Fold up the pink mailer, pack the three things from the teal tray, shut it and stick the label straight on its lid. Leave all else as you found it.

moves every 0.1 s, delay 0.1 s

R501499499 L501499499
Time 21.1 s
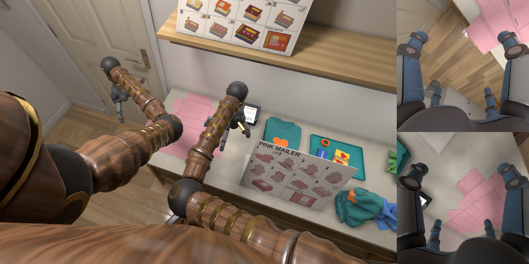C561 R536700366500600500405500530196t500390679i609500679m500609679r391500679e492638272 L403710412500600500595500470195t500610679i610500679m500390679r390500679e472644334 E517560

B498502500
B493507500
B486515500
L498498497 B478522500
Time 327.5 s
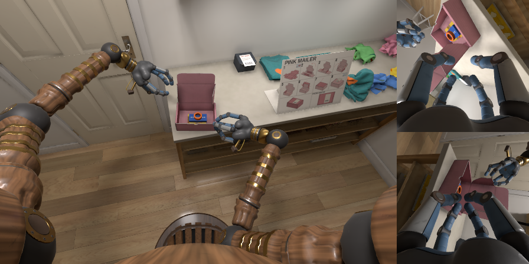C558 R523685376422536551519435574017t500482679i518500679m500518679r482500678e529671249 L458669423571571499430570487058t500539679i539500679m500461679r462500679e376607325 E500558

R472511483498511496500 L507505498
R468513483498511496500e445472471 L505504498
R464515484498512497500e447467470
R463516489498510497500e456469474
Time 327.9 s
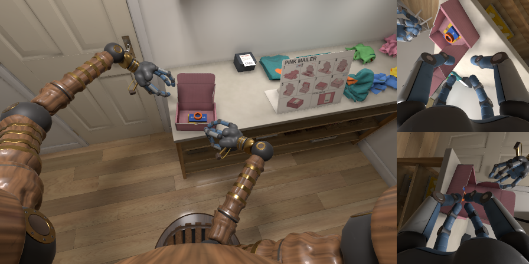C558 R512690370432541562527436572017t500482679i518500679m500518679r482500678e506661237 L460671423569572499428569488058t500539679i539500679m500461679r462500679e377607326 E500558

R467514496499506498500e466474489
R472512503499503499500e478483500
R476511507e489491503
R478510508e494496504
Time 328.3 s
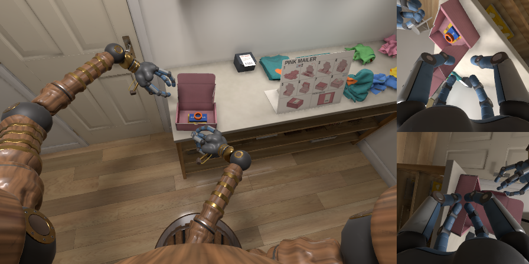C558 R498697369440543568533436570017t500482679i518500679m500518679r482500678e491650231 L460671423569572499428569488058t500539679i539500679m500461679r462500679e377607326 E500558

R478510507e495497504
R477509507e496497504
R478509507e496497505
R479509507e496497506
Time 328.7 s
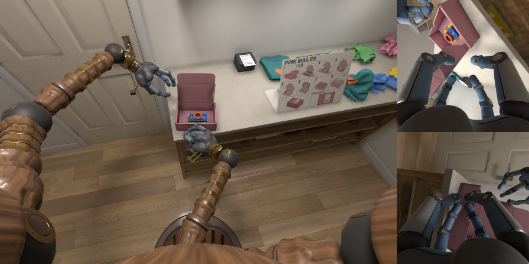C558 R487702372440544567532436570017t500482679i518500679m500518679r482500678e488648231 L460671423569572499428569488058t500539679i539500679m500461679r462500679e377607326 E500558

R482508506
R488505504
R496502501
hold
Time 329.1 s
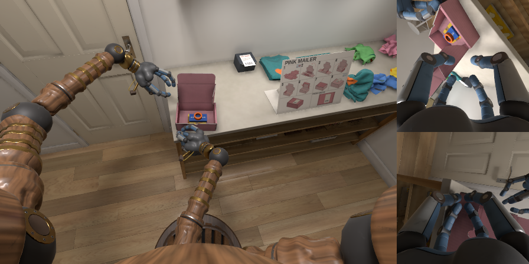C558 R479706375440544567532436570017t500482679i518500679m500518679r482500678e487647233 L460671423569572499428569488058t500539679i539500679m500461679r462500679e377607326 E500558

hold
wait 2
L502499500
R502500499
hold
